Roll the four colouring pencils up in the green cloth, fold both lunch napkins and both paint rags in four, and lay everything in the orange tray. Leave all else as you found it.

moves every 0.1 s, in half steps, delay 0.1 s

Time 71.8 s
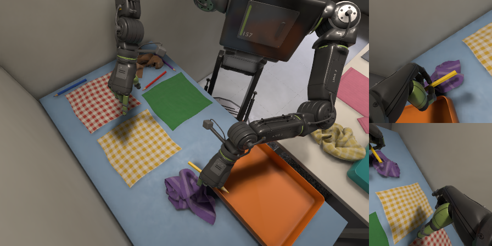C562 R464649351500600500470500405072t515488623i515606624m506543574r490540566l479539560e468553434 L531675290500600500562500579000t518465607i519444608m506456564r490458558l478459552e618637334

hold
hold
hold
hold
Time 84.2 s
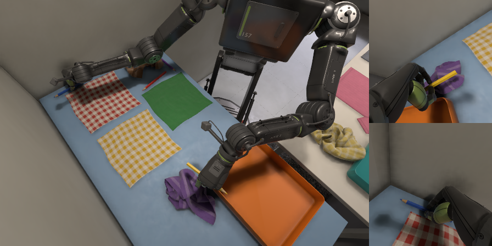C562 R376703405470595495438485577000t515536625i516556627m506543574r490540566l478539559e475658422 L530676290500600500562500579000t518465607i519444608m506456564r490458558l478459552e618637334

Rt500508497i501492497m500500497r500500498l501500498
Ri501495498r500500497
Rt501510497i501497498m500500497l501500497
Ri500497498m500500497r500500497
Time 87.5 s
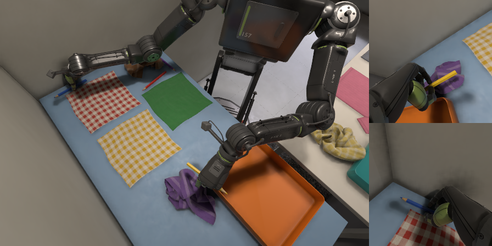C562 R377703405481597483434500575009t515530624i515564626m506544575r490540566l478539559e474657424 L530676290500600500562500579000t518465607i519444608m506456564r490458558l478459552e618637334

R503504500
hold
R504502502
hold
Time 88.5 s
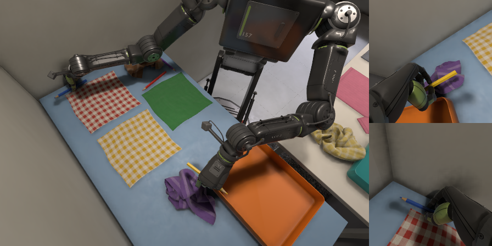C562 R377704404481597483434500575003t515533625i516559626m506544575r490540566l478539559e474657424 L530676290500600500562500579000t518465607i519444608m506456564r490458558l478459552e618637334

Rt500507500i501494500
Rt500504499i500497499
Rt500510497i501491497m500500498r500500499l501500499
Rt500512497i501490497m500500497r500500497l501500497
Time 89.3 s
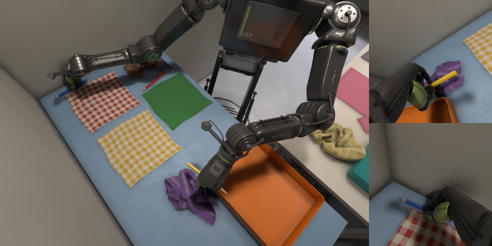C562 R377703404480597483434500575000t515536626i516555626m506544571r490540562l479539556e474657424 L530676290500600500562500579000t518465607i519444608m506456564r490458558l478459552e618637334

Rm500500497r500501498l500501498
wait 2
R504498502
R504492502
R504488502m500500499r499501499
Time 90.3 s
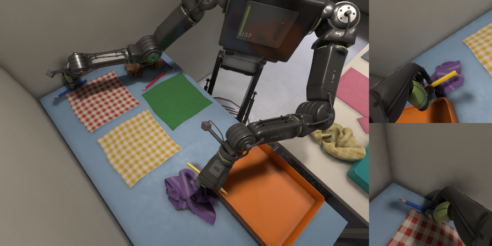C562 R377700404481597483434500575000t515541624i517551625m507544566r490542559l478540554e474657424 L530676290500600500562500579000t518465607i519444608m506456564r490458558l478459552e618637334

R503484500
R503488500
hold
hold
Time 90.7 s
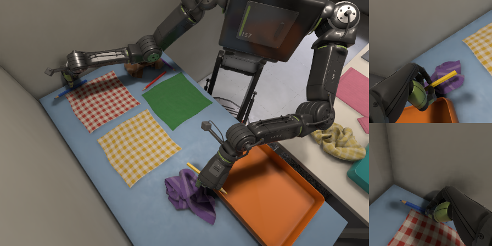C562 R377698404481597483434500575000t515541624i517551625m507544566r490542559l478540554e474657424 L530676290500600500562500579000t518465607i519444608m506456564r490458558l478459552e618637334

hold
R514494489t501504499i501496499m500500501
R527492476497500500500i501497499r500500501l501500501
R530494470m500500501
R528494472499500498500m500500501
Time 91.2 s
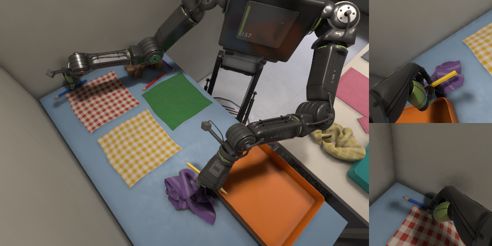C562 R381698400481596482434501575000t515540624i517552626m507544567r490542560l479540554e476659423 L530676290500600500562500579000t518465607i519444608m506456564r490458558l478459552e618637334

R517494483
hold
R501496502
Rt500503499
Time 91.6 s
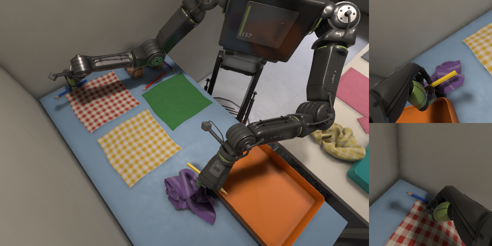C562 R383697397482597482434502575000t515541624i517552626m506544568r490542560l479540555e478660422 L530676290500600500562500579000t518465607i519444608m506456564r490458558l478459552e618637334

Ri500497499
Rt500497500i499505501
Rt499481503i498519504m500500502r500499501
Rt499465502i498541501m500500504r500500502l500500502
Rt501460500i499542498m500500502r500500502l500499504
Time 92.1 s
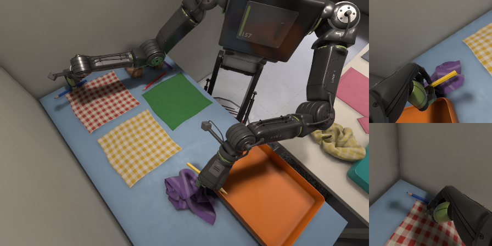C562 R383697397482597482434502575001t515535625i516559627m506544568r490541560l479540555e478660421 L530676290500600500562500579000t518465607i519444608m506456564r490458558l478459552e618637334

Rt501468497m500500502r500500502l500499504
Rt501479496i501517496m500500503r500500502
Ri501508498r500500502
Ri500504499r500500502
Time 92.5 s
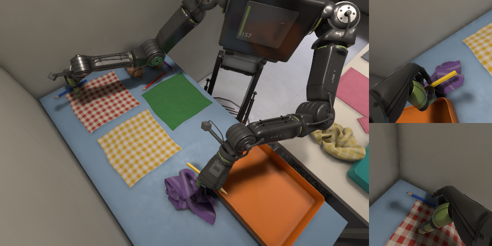C562 R383697397482597482434502575065t515492624i515602625m507543572r490541563l478539559e478660421 L530676290500600500562500579000t518465607i519444608m506456564r490458558l478459552e618637334

R503498500
Rr500499501
R503500500r500499501
R503502500
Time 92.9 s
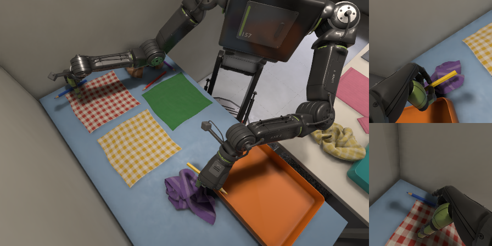C562 R383698397482597482434502575072t515488623i515606624m506544574r490541565l478539559e478660421 L530676290500600500562500579000t518465607i519444608m506456564r490458558l478459552e618637334

R504508502
R503510503
R503512503
R503512500
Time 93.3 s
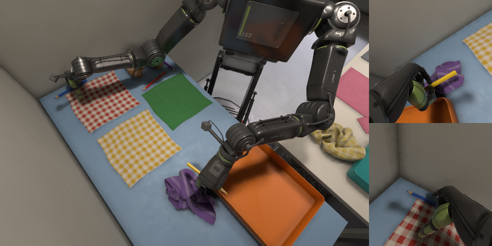C562 R383700397482597482434502575072t515488623i515606624m506544574r490540566l478539559e478660421 L530676290500600500562500579000t518465607i519444608m506456564r490458558l478459552e618637334

R503512500
R503510500
R503508500
R501504502
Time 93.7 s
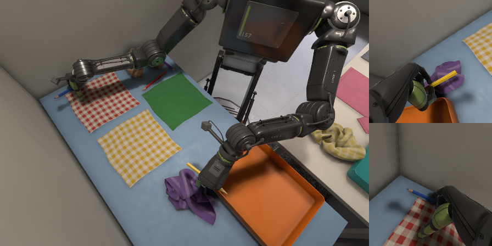C562 R383703397482597482434502575072t515488623i515606624m506544574r490540566l478539559e478661421 L530676290500600500562500579000t518465607i519444608m506456564r490458558l478459552e618637334

R501500502
hold
hold
R504500502
R506502501501500502500
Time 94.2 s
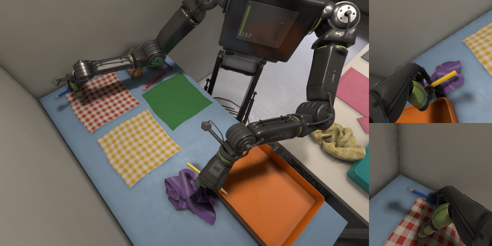C562 R383704397481597482434502575072t515488623i515606624m506544574r490540566l478539559e478660421 L530676290500600500562500579000t518465607i519444608m506456564r490458558l478459552e618637334

R507500496
R509498492
R511498491
R511498491t499500500
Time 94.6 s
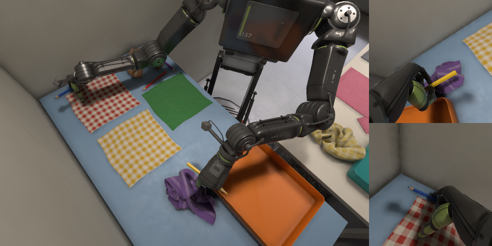C562 R384705396481597482434501575072t516488623i515606624m506544574r490540566l478539559e479661421 L530676290500600500562500579000t518465607i519444608m506456564r490458558l478459552e618637334

R511498491
R511498491
R511498491
R511498491i500499500
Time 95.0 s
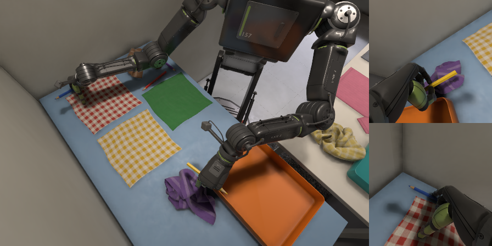C562 R386705394481597482434501575072t515488623i515606623m506544574r490540566l478539559e480662420 L530676290500600500562500579000t518465607i519444608m506456564r490458558l478459552e618637334

hold
R504498499
hold
Ri500498501
hold
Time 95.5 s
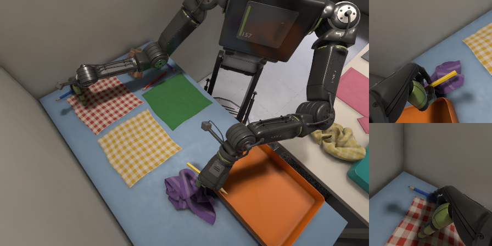C562 R387705393481597482434501575072t515488623i515606623m506544574r490540566l478539559e481662419 L530676290500600500562500579000t518465607i519444608m506456564r490458558l478459552e618637334

hold
hold
R503490503i500499500
R501482504e492496506
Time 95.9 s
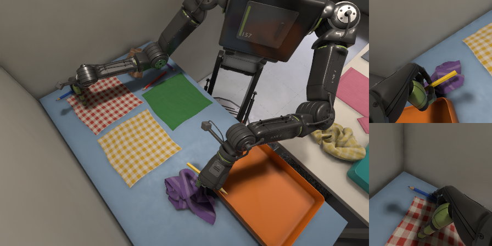C562 R387704393481597482434501575072t515488623i515605624m506544574r490540566l478539559e481662419 L530676290500600500562500579000t518465607i519444608m506456564r490458558l478459552e618637334

R498476504i500501500
R498476504
R503484503i500501500
hold
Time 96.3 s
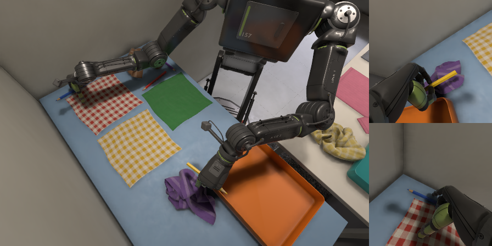C562 R386701393481597482434501575072t515488623i515605624m506544574r490540566l478539559e480662420 L530676290500600500562500579000t518465607i519444608m506456564r490458558l478459552e618637334

hold
R501496502
Rt500505502i500495502
R500496503t500512502i500489502
Ri500489501
R499496506t500511499i500488496
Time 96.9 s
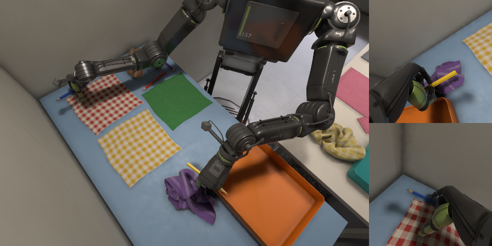C562 R386700393481597482434501575064t515493624i515600625m506544574r490540566l478539559e480662421 L530676290500600500562500579000t518465607i519444608m506456564r490458558l478459552e618637334

R499498506t500509494i500490491
R498498507t500509490i501487483
R498498507501498502500t501511484i501489486
R499498506t501511487i501490492
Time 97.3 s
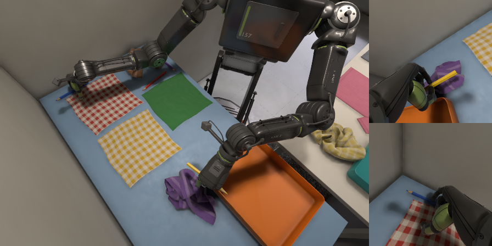C562 R386701394481597482434501575040t515508620i516582616m506544574r490540566l478539559e479661421 L530676290500600500562500579000t518465607i519444608m506456564r490458558l478459552e618637334

R499498506t501512492i501490498
R498496507t501510497i501489500
R498498507t501511499i500495500
R499498506t500505500i500500499
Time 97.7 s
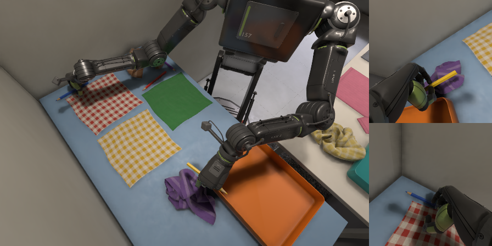C562 R385701395481597483433500575019t517522607i517568608m506544574r490540566l478539559e479661422 L530676290500600500562500579000t518465607i519444608m506456564r490458558l478459552e618637334

R499498506t499497499i500498499m500500499r500500499l501500499
R499498506t500498500i500498500m500500501r500500501l500500501
R498498507t500501500r500500501l500500501
R498498507500498500500t501503500
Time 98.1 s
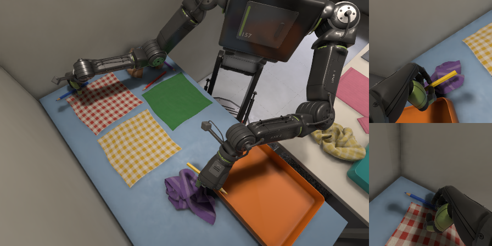C562 R384701396481597483433500575015t516524606i517566607m507544573r490540565l479539559e479661422 L530676290500600500562500579000t518465607i519444608m506456564r490458558l478459552e618637334

R499496506t500500499
R499496506t501502499i501496499m500500498r500500498l501500498
R498496507t500502500i500499500m499500500r500500499l501500500
R498498507t500502500i500498500m500500499l500500499
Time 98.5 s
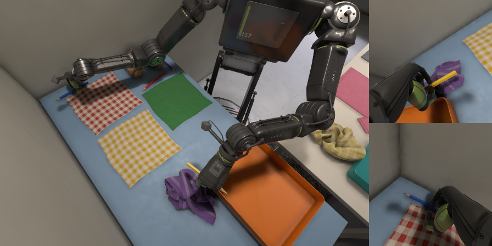C562 R383701397481597483433500574012t517527606i518564607m507544574r490540566l479539559e478661423 L530676290500600500562500579000t518465607i519444608m506456564r490458558l478459552e618637334

R498498507501500502500t500501501i499501501m500500501r500500501l500500501
R499498506i500501500
R498498504i500501500
R497498505
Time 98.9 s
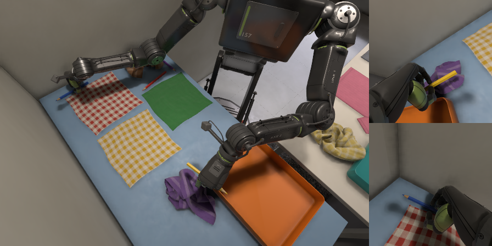C562 R382702399480597483433499574010t517529607i518564608m506543574r490540566l479539560e478661423 L530676290500600500562500579000t518465607i519444608m506456564r490458558l478459552e618637334

R498496507498498501500
R499498506
R499498506
R499496506
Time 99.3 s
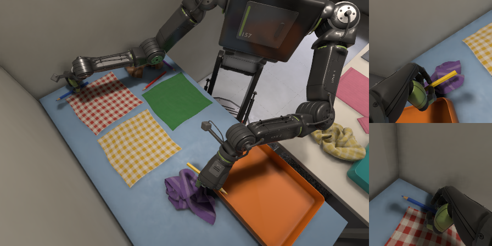C562 R381702400480596482432499573010t517529607i518564608m506543574r490540566l479539560e477660424 L530676290500600500562500579000t518465607i519444608m506456564r490458558l478459552e618637334

R499496506
R498498507
R498498507
R499496506501498502500
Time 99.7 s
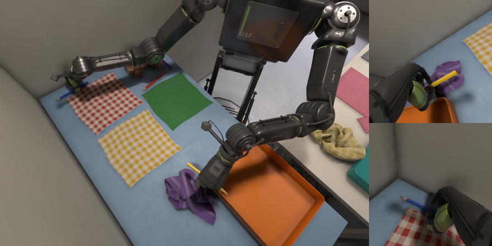C562 R380702401480596482432499573010t517529607i518564608m506543574r490540566l479539560e477660424 L530676290500600500562500579000t518465607i519444608m506456564r490458558l478459552e618637334

R501496504
R501496502500500500500
hold
hold
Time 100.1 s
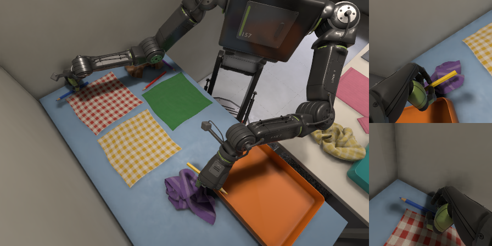C562 R380702401480596483431499573010t517529607i518564608m506543574r490540566l479539560e477660425 L530676290500600500562500579000t518465607i519444608m506456564r490458558l478459552e618637334

hold
R501500502503500497500
R501502502503500495500
R500506500506500492500
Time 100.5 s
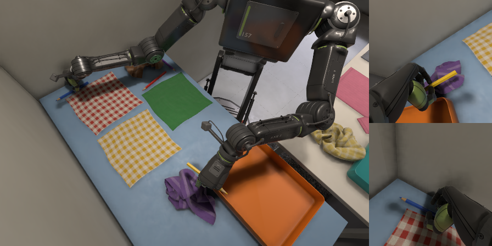C562 R380703401482597484432499573010t517529607i518564608m506543574r490540566l479539560e476659424 L530676290500600500562500579000t518465607i519444608m506456564r490458558l478459552e618637334

R502508499510500490500
R502508499510500490500
R501508502508500491500
R501508502
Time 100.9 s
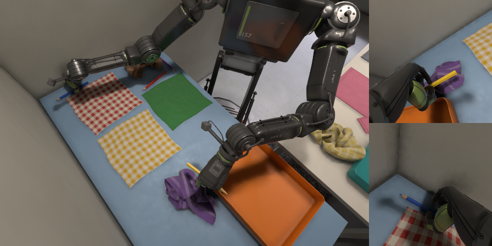C562 R380705401489599490432500573010t517529607i518564608m506543574r490540566l479539560e473655421 L530676290500600500562500579000t518465607i519444608m506456564r490458558l478459552e618637334

R503506500502500499500
R503506500
R504506502
R504504502
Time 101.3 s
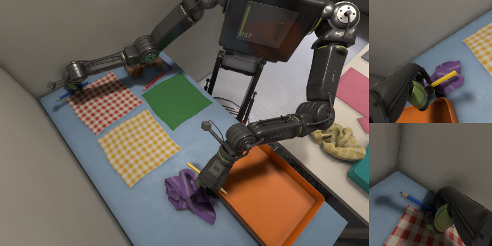C562 R380707401491599492432500573010t517529607i518564608m506543574r490540566l479539560e472654419 L530676290500600500562500579000t518465607i519444608m506456564r490458558l478459552e618637334

R504504502
hold
hold
R503502500
R503504500
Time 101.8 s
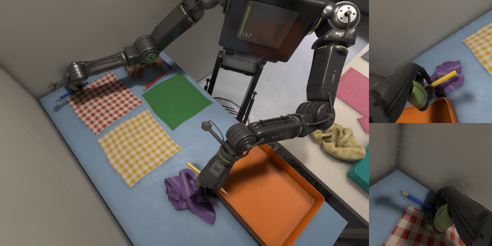C562 R380708401490599492432500573010t517529606i518564608m506543574r490540566l479539560e472654419 L530676290500600500562500579000t518465607i519444608m506456564r490458558l478459552e618637334

hold
R503504503
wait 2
Rt500504501i500495500
hold
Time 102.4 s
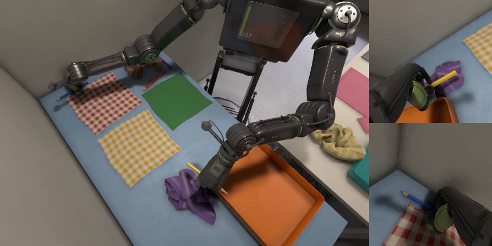C562 R380708401490599491432500573009t517530606i518564608m506543574r490540566l479539560e472653419 L530676290500600500562500579000t518465607i519444608m506456564r490458558l478459552e618637334

Ri500495500
Rt500502500i500495500
Ri501495500
Rt500498501i500499500
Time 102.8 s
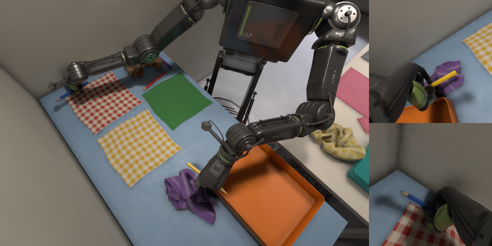C562 R379708401490599491432500573002t517534606i518558608m506543574r490540566l479539560e472653419 L530676290500600500562500579000t518465607i519444608m506456564r490458558l478459552e618637334

Rt500502499i500497498m500500498r500500498l500500499
Rt500503499i500496498m500500497r500500497l501500497
Rm500500497r500500497
Rm500500497r500500497l501500497
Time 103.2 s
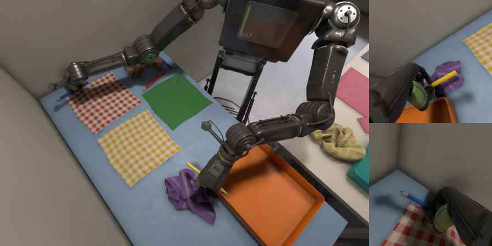C562 R379709401490599492432500573001t518534605i519557607m506544572r490540564l479539558e472653419 L530676290500600500562500579000t518465607i519444608m506456564r490458558l478459552e618637334

Rm500500497r500500497
Rm500500497r500500497l500500498
Rm500500497r500500497l500500498
hold
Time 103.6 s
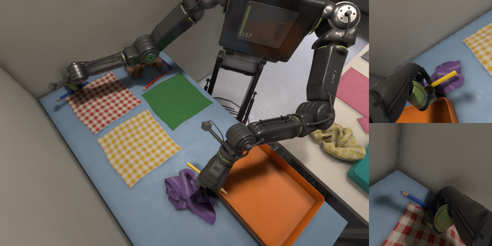C562 R379709401490599492432499573001t518535605i518557607m507544568r490540561l479539555e472653419 L530676290500600500562500579000t518465607i519444608m506456564r490458558l478459552e618637334

Rt500502500i501496499m500500497r500501498l500501498
hold
R506496501
R506490501t500503499m500501499r500501499l500501499
R503484500
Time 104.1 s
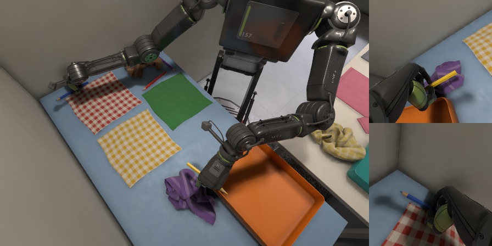C562 R380708401491599492432500573001t518534606i519557608m507544565r490541558l479540553e472653419 L530676290500600500562500579000t518465607i519444608m506456564r490458558l478459552e618637334

R504480502
R504478502
R506480501t500504499i500496498r499501500
R506480501
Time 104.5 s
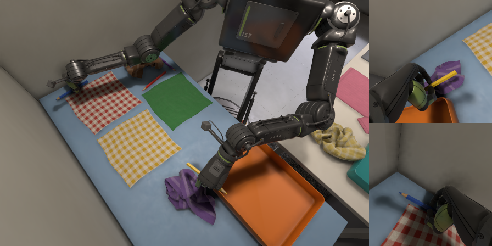C562 R380705401491599492432500573001t518535606i519556608m507545564r490541558l478541552e472654420 L530676290500600500562500579000t518465607i519444608m506456564r490458558l478459552e618637334

R503480500
R503480500
R504480502
hold
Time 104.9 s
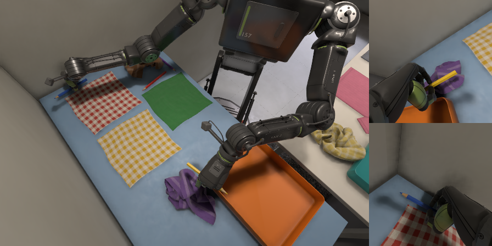C562 R380702401491599492432500573000t517535606i519556608m507545564r490542558l478541552e472654420 L530676290500600500562500579000t518465607i519444608m506456564r490458558l478459552e618637334

hold
hold
hold
R511486501500498500500 L500498513500502500500
